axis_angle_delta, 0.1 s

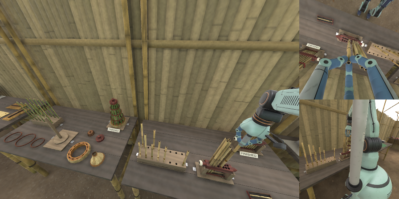R 436 -174 396, 1 -1 -100, 21 98 0, 6, tips 0 -12 146, 9 5 146, -10 5 146. Base. Head 11 34. Camera 57 227 854, 82 16 -56, 19 -98 0

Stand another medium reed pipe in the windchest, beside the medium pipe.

position: 0.0 0.0 -1.1; gripper: 0.7; thumb: 0.0 1.7 -1.0; index: -2.1 -1.3 -1.5; middle: 2.1 -1.3 -1.5
